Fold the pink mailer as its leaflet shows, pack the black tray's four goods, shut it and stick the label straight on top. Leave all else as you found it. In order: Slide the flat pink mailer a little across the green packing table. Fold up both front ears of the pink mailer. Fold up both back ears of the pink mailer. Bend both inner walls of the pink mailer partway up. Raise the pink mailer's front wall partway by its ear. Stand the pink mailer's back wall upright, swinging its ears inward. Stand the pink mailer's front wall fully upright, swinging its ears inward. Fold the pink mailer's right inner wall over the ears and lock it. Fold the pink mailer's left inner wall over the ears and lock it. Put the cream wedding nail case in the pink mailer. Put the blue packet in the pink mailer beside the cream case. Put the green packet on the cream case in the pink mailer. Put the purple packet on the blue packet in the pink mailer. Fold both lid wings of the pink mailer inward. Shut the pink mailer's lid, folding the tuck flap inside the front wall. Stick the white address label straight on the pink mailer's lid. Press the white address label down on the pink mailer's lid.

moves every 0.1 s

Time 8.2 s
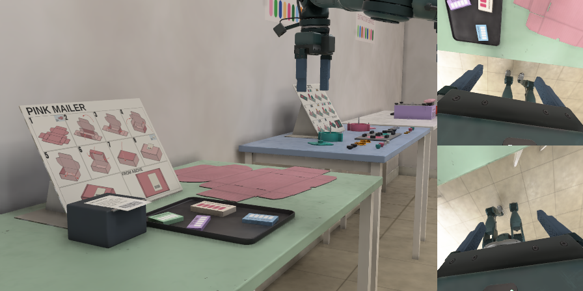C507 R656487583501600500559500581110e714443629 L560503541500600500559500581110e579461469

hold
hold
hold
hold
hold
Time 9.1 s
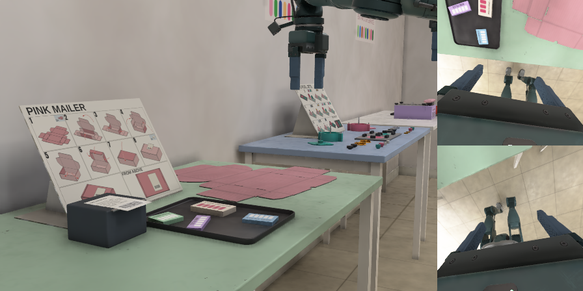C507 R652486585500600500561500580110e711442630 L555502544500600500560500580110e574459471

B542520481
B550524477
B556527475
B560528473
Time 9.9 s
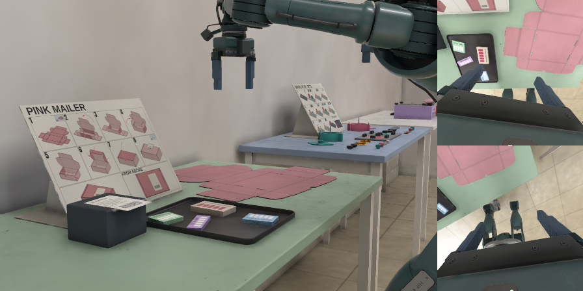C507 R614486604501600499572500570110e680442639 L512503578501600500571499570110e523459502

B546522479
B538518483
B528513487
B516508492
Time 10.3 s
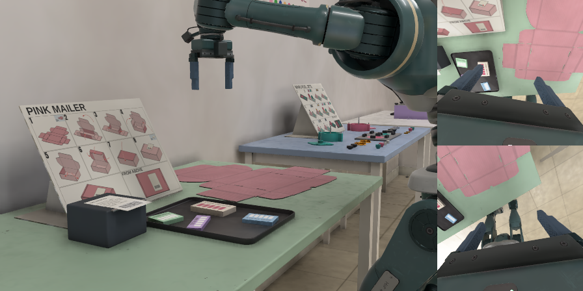C507 R602487611501600499575500566110e669442644 L499503590501600500575499567110e505459515

hold
hold
hold
hold
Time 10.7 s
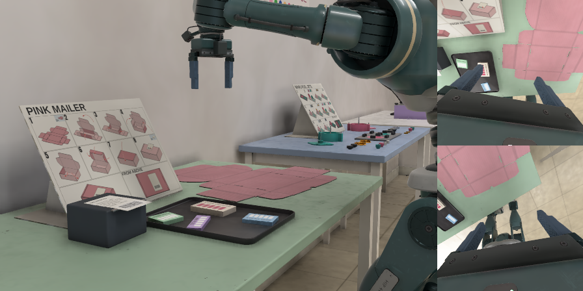C507 R603486611501600499575500566110e669442644 L500503590500600500575500566110e503459516

hold
hold
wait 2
R499501498498501500500
R498502494495503500500
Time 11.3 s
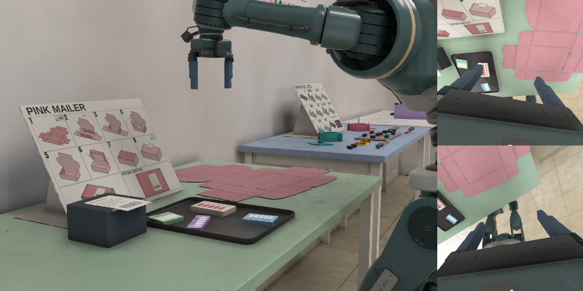C507 R602487611501600499575500566110e668442644 L499503590501600500575500567110e503459516

R496502488491506501500
R494503482487509501500
R492502477483513501500
R490500473479517500500e501508503
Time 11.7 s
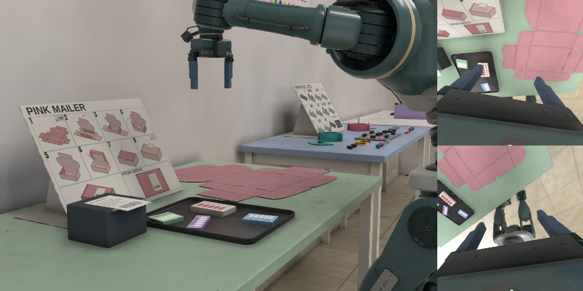C507 R600488605499599485581510557110e668445645 L499503590500600500575500567110e503459516

R487497469474520498500e501508503
R484492466469524496500
R479486466465528494500
R475478468462531491500
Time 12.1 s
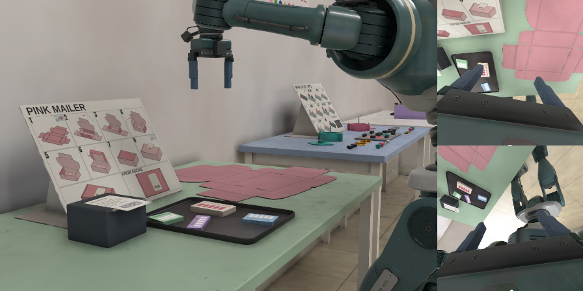C507 R594485592491586450595523522110e668450647 L499503590501600500575500567110e503459516

R470471474458534487500
R464465483454537482500
R458462497451538477500e503518504
R452461513446539472500
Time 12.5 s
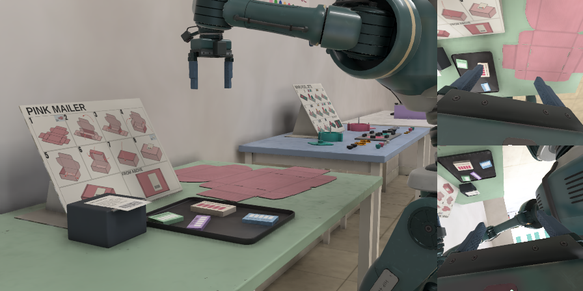C507 R578471583466541415591490459110e669458649 L499503590500600500575500567110e503459516

R447465531442540468500
R445474550439540465500
R447488567437538463500
R451507582433537462500
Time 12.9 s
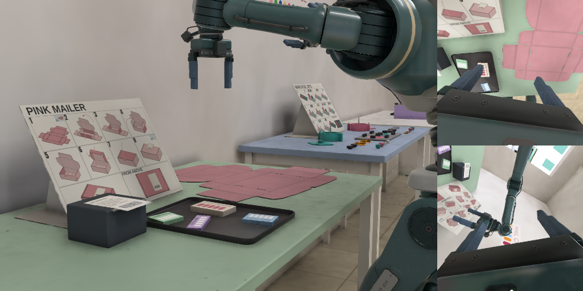C507 R557461603428497431540416462110e670467650 L499503590500600500575500567110e503459516

R458527591432537462500
R468547593433536464500
R480563590435536465500
R492574580440535468500
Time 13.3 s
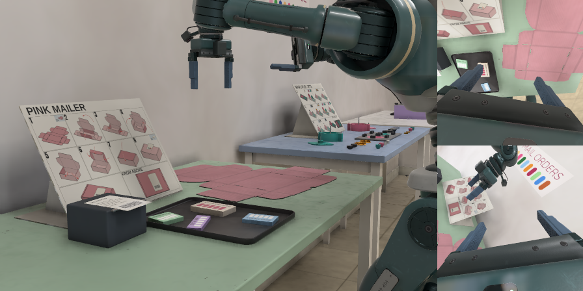C507 R543478640401500484492413548110e672475651 L499503590500600500575500567110e503459516

R503579567446535469500
R512580554452534470500
R518574541459532472500
R523565528467528473500
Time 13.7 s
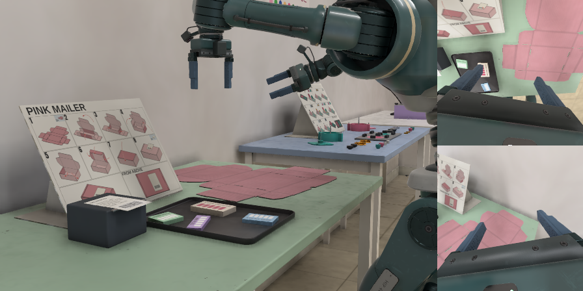C507 R548510664411541518504468595110e671478651 L499503590500600500575500567110e503459516

R527557519472526473500
R528546511476524474500
R528537504480521475500
R529529499483518477500
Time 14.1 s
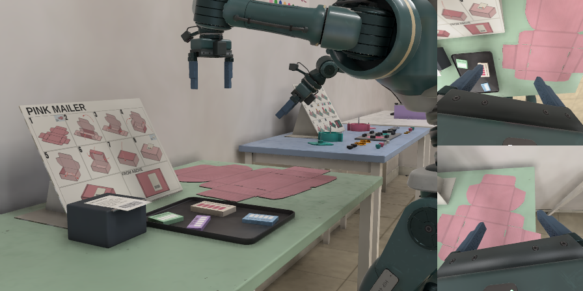C507 R559530669440577522532498595110e666477651 L499503590500600500575500567110e503459516

R529522497486515478500
R527516495488514480500
R525511493490512482500
R523508492491510483500
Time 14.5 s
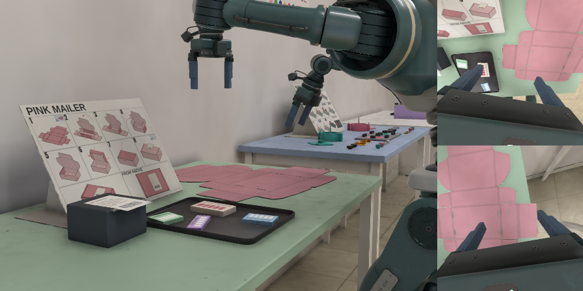C507 R569537667465592517550503587110e662476651 L499503590500600500575500567110e503459516

R520505492492508485500e491493500
R517502493494507488500e492493500
R514501494495506490500e494495500
R511500495496504492500
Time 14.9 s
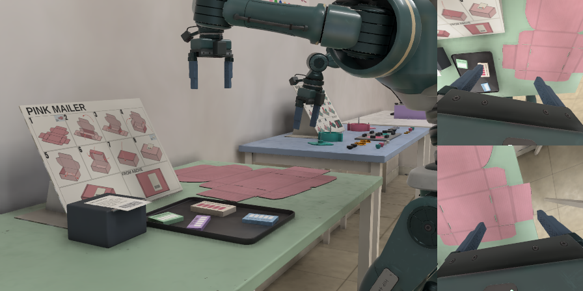C507 R578539663487599509561501579110e659473651 L499503590500600500575500566110e503459516

R507500497498503495500
R503500498499501498500
hold
hold
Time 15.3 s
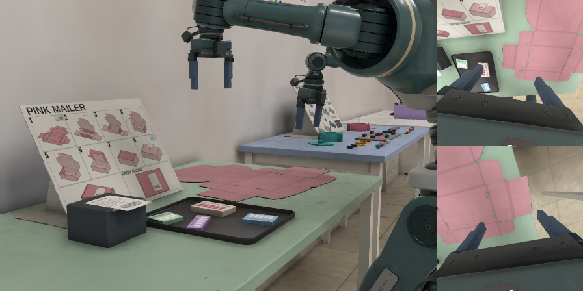C507 R580539662492599506563500578110e658473651 L499503590501600500575500567110e503459516

hold
R495511494500500500460 L506513501501499501460
R490522488500500500460 L513528502501498501460
R487531483500500499460 L519541503501497501460
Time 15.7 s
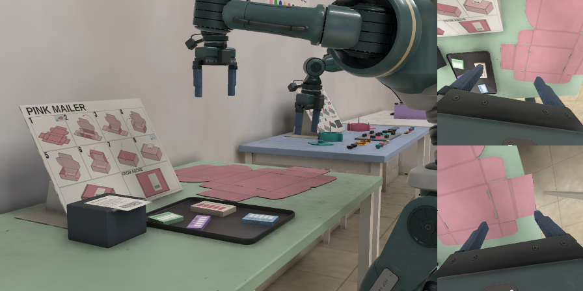C507 R577545659492599506563500578094e656475651 L503510590499600501573500568110e503461515

R486533482500500500467 L523547504502496502500
R487530483500500500500 L525550505502495502500
R490524486e486509497 L526552505502495502465
R494513492 L525552504503496502500e501518507
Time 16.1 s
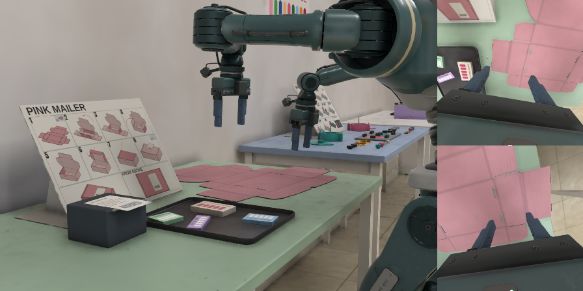C507 R573556653492599507563500578066e649481649 L513532592496600503568501573079e502470517

L525552504503496502500
R499499500 L524546504502496502500
L522543504502496501500
L517535503502497501500
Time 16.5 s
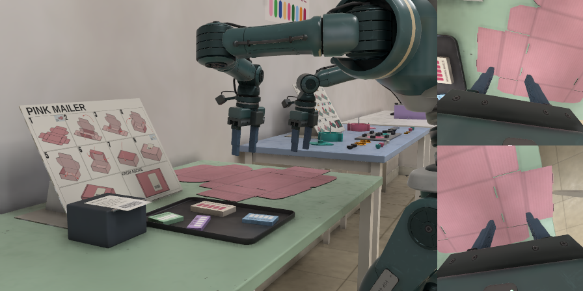C507 R572556653492599507563500578066e648481649 L522551594493600506564500577066e503478521

L513528502501498501500
L508515501501499501500
L503506500
L500500500
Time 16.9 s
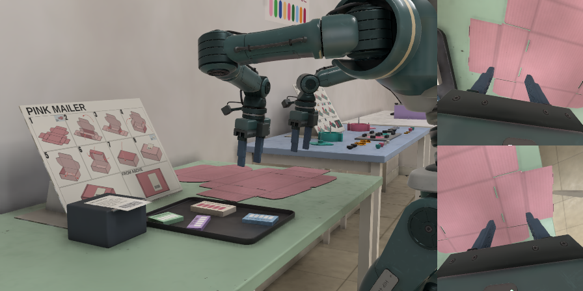C507 R572556653492599507563500578066e648481649 L525556594492599507563500578066e504482523

hold
hold
R501511501 L499515501
R502522502 L499531501
R503533502 L500542500e505517506
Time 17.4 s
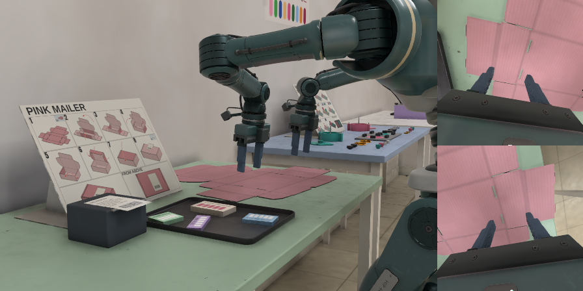C507 R573561653492599507562500578066e648483649 L525562594492599507563500578066e505486523

R503537502 L500542501
R503535502 L500534501
R502531501 L500526500
R500522501 L499512500
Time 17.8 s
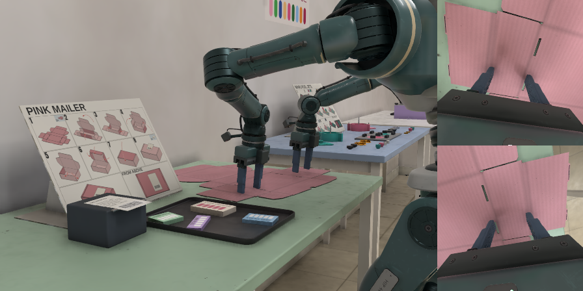C507 R574575653492599507562500578066e647490647 L525575595492599507563500578066e507492526

R500518501e496505498 L499511499
R499511501e497502499
hold
hold
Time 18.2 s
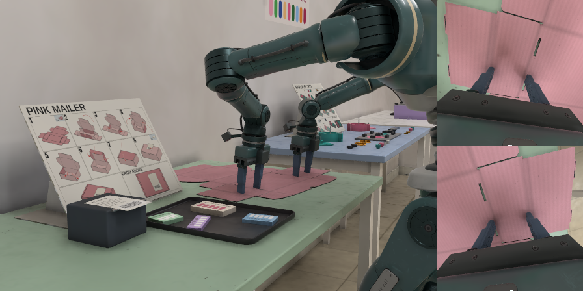C507 R574576653492599507562499578066e646491647 L525575595491599507563500578066e507492526

hold
R499509501 L500508499
R500507500 L500507498
R506507493500502500500 L505506490499503499500
R512507485500504500500 L510506481499506499500
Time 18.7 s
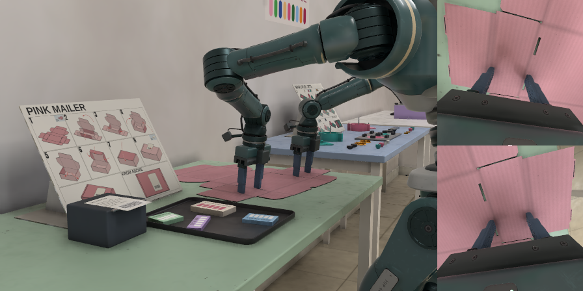C507 R575576652492599508564499577066e647491647 L526575593491599507565500576066e507492525

R519507476499505500500 L515507472499508499500
R523507472499506500500 L517507470500509499500
R523507472499506499500 L516507472499509499500e495498484
R523507473498506499500 L514507476499507499500
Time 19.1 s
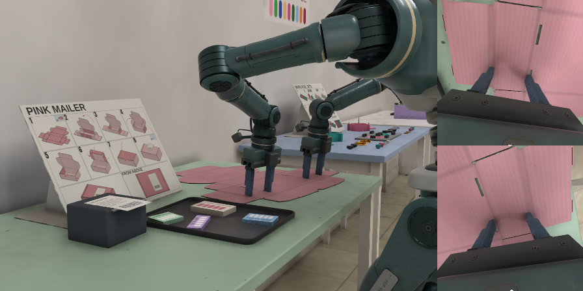C507 R582576642492599509569499572066e653490649 L531575584491599509574500567066e504491519

R523507472498506499500e511502501 L509507483499504498500
R523507473498506499500e510501501
R522507474497506498500
R517507479498505499500
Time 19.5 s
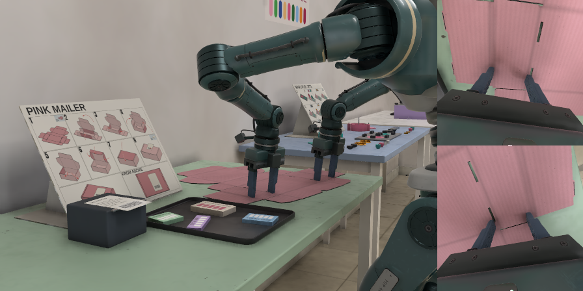C507 R589576633492599509574499567065e657490649 L533575581492599509576500565066e504490517

R512507485498503499500
R507506491 L501505497499499499500
R505496495 L501495496
R506484494497500499500 L502484494499499498500
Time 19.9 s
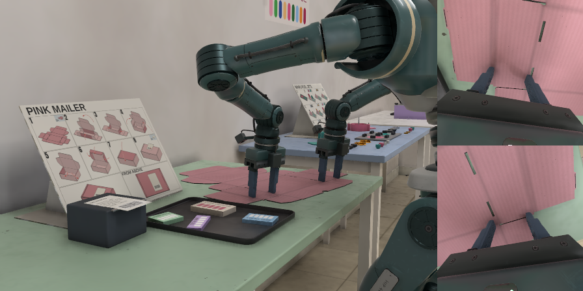C507 R592575630493599508575499566066e659490649 L533574580493599508576500565066e504490516

R513472490496500500500 L507472486500499496500
R523469483494500500500 L515468476500500494500
R529473479492500500500 L518472469499500493500
R528479479492500500500 L518478470499500492500e495488471
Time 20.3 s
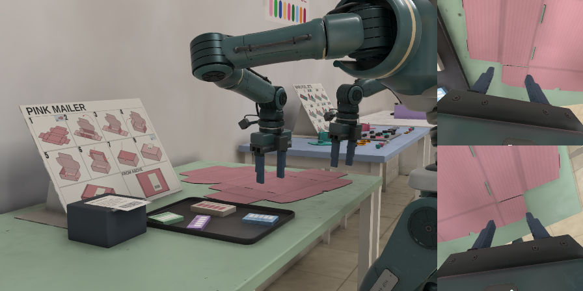C507 R601563623493600499575506566066e669485650 L539562570501600507575494565066e501485507

R524485482493500500500 L515484474499500493500e497490476
R518488486495499500500 L512488480500500495500
R510493492 L507494489500500497500
hold
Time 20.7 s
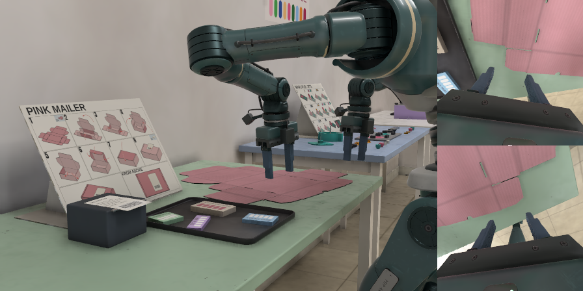C507 R607559618492599494575510566066e677483649 L543558563508599507575489565066e500482499

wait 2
L500500500
hold
R500501502 L500502501
R496507508500499500500 L499513507500497500500
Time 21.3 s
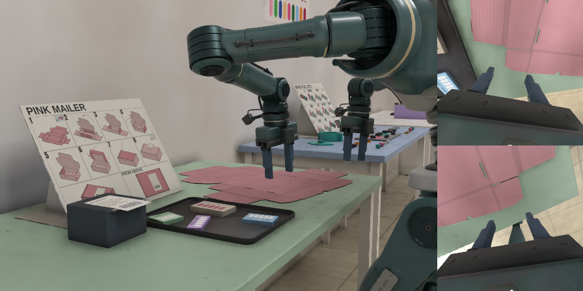C507 R607559618493600494575510566066e677483649 L543558563508599507575489565066e500482499

R490515515500497500500e491503501 L498525513500494500500
R485522521499495500500e487503502 L498533515500494500500
R483526524500494500500 L499535514500494500500
R486527521500495500500 L500530509
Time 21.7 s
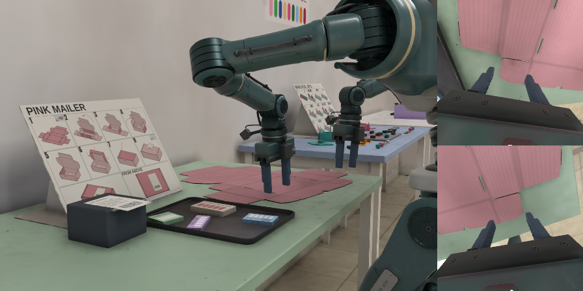C507 R602567626493599493571510570066e673485650 L542570569507599507569490571066e501489505

R490526514500496500500 L500523504
R494522507 L500513501
R497517501
R496510496 L504504503
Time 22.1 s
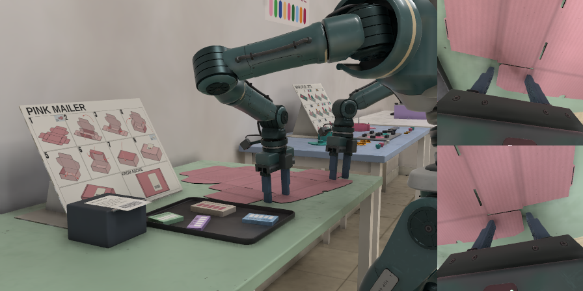C507 R599576630494600493568510573066e668489649 L542575570506600507568490572066e502492507

R494505493 L507504507e501501508
R491505489 L510504510e502502511
R489504487 L512504512
R491504489 L509503509
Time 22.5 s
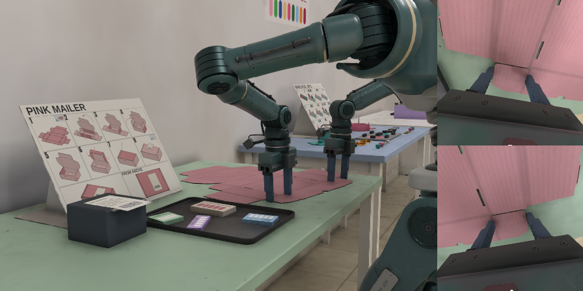C507 R598577628496600495568506573069e665490649 L544576572504600505569493572069e503492512

L507503507503500497500
R493503492497500504507 L507503507504500496506
R494503492496499504500
hold
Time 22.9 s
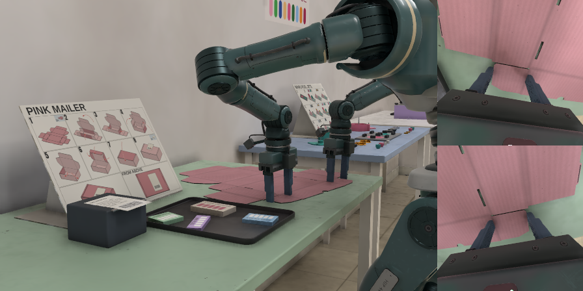C507 R598577628496600496569506572070e664490649 L544576572504600505568494573069e503492512

hold
hold
R496503486496501503500 L508503504504502496500
R499503481496502503500 L508503500504503496500
R503503475496503503500 L509503497503504496500
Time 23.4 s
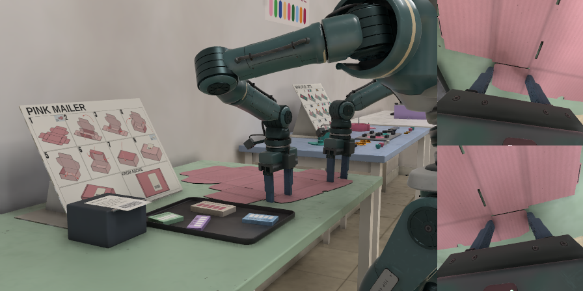C507 R598577628496600497569505572071e665490649 L544576572504600505569494572069e503492511

R505503471495504503500 L509503494503505496500
R504503469494505503500 L509503492502505497500
R504503469494505503500 L509503492502504497500
R503503470494504504500 L509503493502504496500
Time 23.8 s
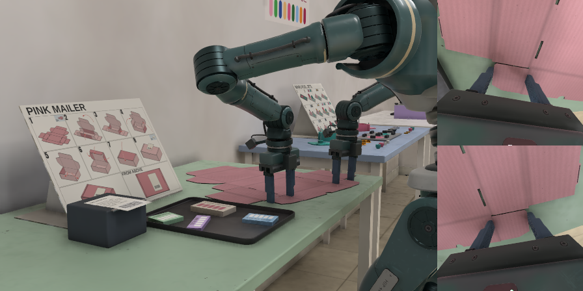C507 R601577622496600499573504568071e666491649 L544576569504600505573494568068e503492509

R502502473493504504500 L509502494
R500502477 L509502496502502496500
hold
R496503485
